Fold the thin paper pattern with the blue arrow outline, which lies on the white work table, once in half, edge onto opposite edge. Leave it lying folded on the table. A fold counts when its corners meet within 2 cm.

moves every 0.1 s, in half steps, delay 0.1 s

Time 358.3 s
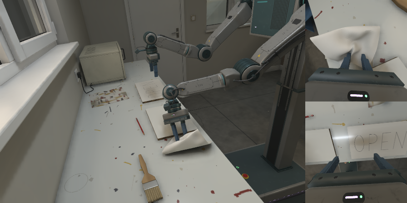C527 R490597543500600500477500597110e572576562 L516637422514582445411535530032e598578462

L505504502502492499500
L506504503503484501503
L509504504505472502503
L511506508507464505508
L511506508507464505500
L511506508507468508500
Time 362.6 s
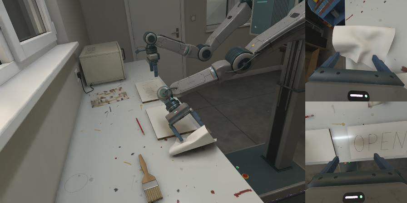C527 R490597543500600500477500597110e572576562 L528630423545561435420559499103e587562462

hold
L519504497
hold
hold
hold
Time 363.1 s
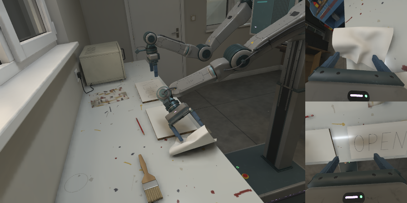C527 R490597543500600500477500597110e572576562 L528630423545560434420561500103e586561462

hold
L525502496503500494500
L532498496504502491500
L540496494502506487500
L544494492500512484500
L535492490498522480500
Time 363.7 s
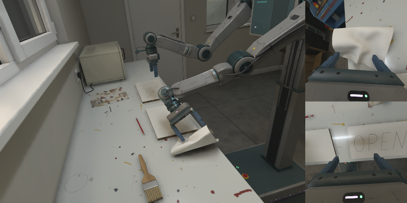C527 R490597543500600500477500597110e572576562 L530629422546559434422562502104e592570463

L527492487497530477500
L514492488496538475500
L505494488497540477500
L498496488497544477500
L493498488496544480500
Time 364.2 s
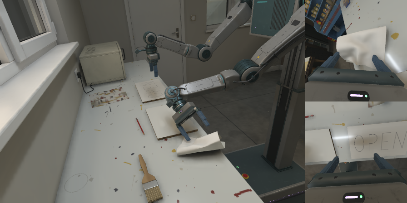C527 R490597543500600500477500597110e572576562 L534628420538552423434573517103e603583469

L493500488498546483500
L492500489499546485500
L493502488502548487500
L491504487506548490500
L491504487509548491500
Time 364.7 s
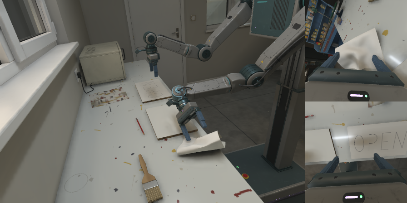C527 R490597543500600500477500597110e572576562 L531627418516548414449579535103e614592473

L491504487510546490500
L492504489511540492500
L493506490510532493500
L496504493
hold
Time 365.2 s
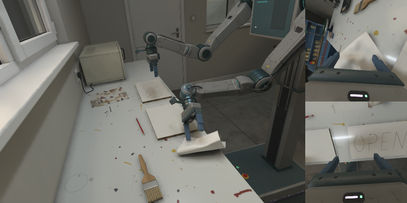C527 R490597543500600500477500597110e572576562 L529627416496553415464578551103e621597474

hold
L504504498501502497500
hold
L504504498
hold
L504504498502500499500
L504506495506500499500
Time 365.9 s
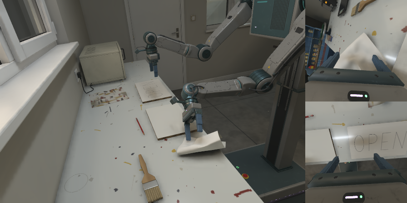C527 R490597543500600500477500597110e572576562 L529627416493554416467578553103e622598474

L506506494512498501500
L509510491520496503500
L509512488528494505500
L508514486531494506500
L508516486533494507500
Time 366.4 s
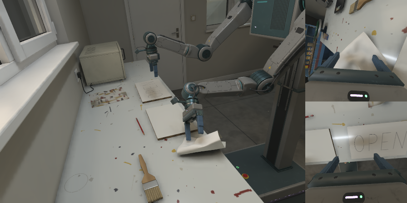C527 R490597543500600500477500597110e572576562 L529628414493563423464571561103e623599470

L508518486535494506500
L508518486535494506500
L507518487536496503500
L508520489534496504505
L508520489535496506500
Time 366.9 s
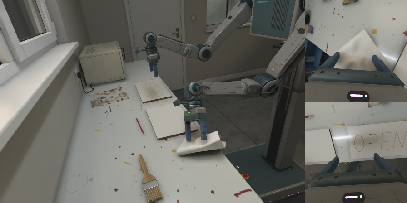C527 R490597543500600500477500597110e572576562 L530631412492578438459554573104e623599463

L509520488535496506500
L509522488534498509500
L509524491533498511500
L509524491532500512500
L508524493530500513500
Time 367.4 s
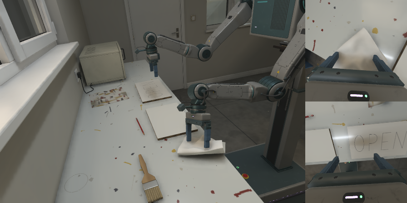C527 R490597543500600500477500597110e572576562 L531634410488590458454533583108e625600453

L508522493526500511500
L506518494524500507500
L505514497
hold
hold
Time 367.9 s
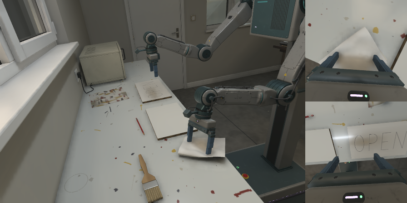C527 R490597543500600500477500597110e572576562 L532637409480595475452513587109e629600445

hold
hold
L503498501490500494500
L501492502480500488500
L497486504468506483500
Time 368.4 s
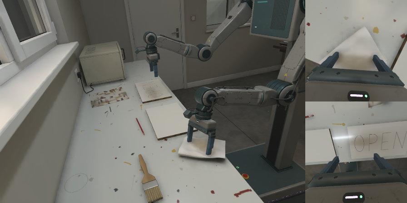C527 R490597543500600500477500597110e572576562 L532637409482594473452516586108e628600446

L493482504464514481500
L488484502465524482500
L484490500475534487500
L480498497487542493500
L479504495499544498500
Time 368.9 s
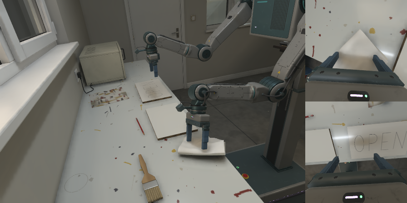C527 R490597543500600500477500597110e572576562 L529634410485590458466535587108e624599453

L485512492515538503500
L489520492526530506500
L493524492535518506500
L499526494540510506500
L502526495539504504500
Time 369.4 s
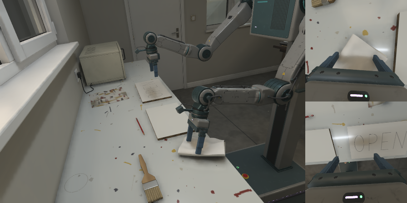C527 R490597543500600500477500597110e572576562 L526636408474594478486519597108e627599443

L503524496534502504500
L504520498527500504500
L504516498520500503500
L504512500513500502500
L503510501
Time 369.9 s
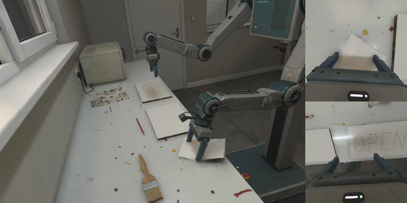C527 R490597543500600500477500597110e572576562 L526639408471596496486500599108e628597436

hold
hold
hold
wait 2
L503504501492500498500
L504496503481500494500
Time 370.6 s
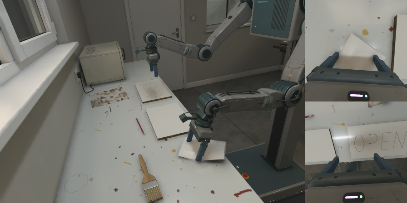C527 R490597543500600500477500597110e572576562 L526639408471596495486501599108e628598436

L502488504467500493500
L501484506457502492492
L495482512454512495500
L491486516457524496482
L485494519467534498500
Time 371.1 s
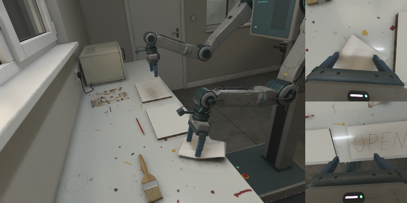C527 R490597543500600500477500597110e572576562 L525636409473593475490523597100e627599446

L484496518478538498500
L487504514491534500500
L490506507502526499500
L495508503504516500500
hold
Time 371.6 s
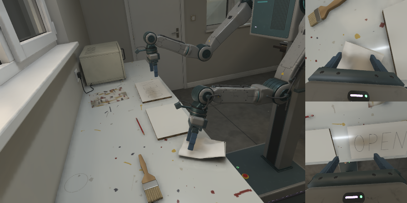C527 R490597543500600500477500597110e572576562 L522635411468590471509533594089e627600449

hold
L501506502
hold
hold
L501516497519502497503
L499522494536504494500
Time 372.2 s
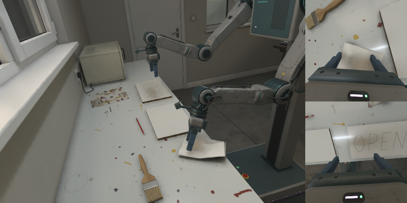C527 R490597543500600500477500597110e572576562 L522635412467591476513529595089e627599447

L500526491544502492500
L501526493542502493500
L503524496536500494500
L503520496527500495500
hold
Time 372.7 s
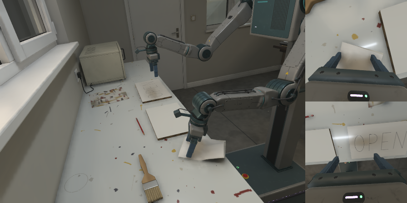C527 R490597543500600500477500597110e572576562 L522639411471596503515502599092e624595436

L504510498504500500500
L503504501489500501500
L503496501475500504500
L502488504460504506500
L499482507449510507500
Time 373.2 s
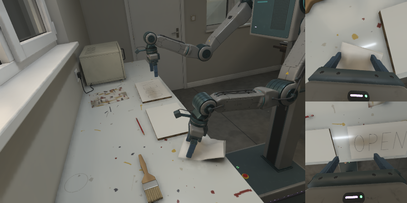C527 R490597543500600500477500597110e572576562 L521638411470595498515507599093e624595437

L496484509454520507500
L491490509465530507500
L487498509484538504500
L484506509500542500500
L487516505517534493500
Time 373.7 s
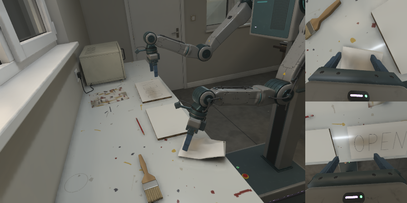C527 R490597543500600500477500597110e572576562 L520635412463591482530530591092e627599445

L491522500529524487500
L496524497534512484500
L499524498534506484500
L501522497528502485500
L502520499523500488500
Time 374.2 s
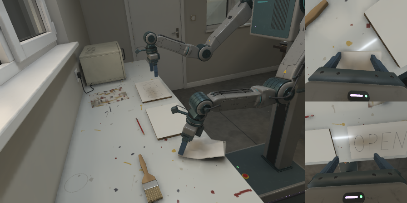C527 R490597543500600500477500597110e572576562 L518638413470595506544508589092e621593437

L504516498514500492500
L504510498505500497500
L504504500491500505500
L503496501478500510500
L504488503464500517500
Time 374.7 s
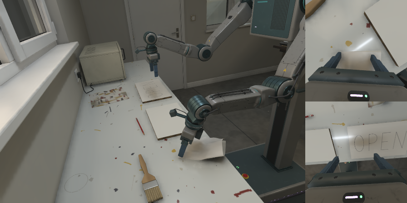C527 R490597543500600500477500597110e572576562 L518639412473596511544503590092e618591434

L505482504454500520500
L507484505458496518500
L508488502467492515500
L507496501480494509500
hold
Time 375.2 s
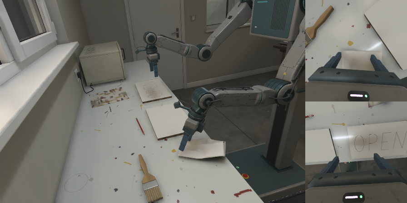C527 R490597543500600500477500597110e572576562 L518635413462592487540529587092e625598443

L504504500494498501500
hold
hold
hold
L507504492498486501508
L511504487498472501500
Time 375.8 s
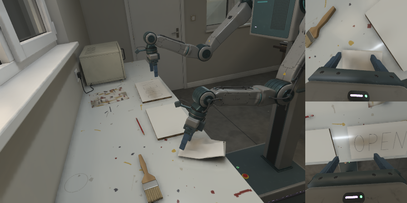C527 R490597543500600500477500597110e572576562 L518635413461591484539532586092e626599445

L518504483500458500500
L524504482502448499500
L526510486508446498500
L526514488517450498500
L519520490526464497500
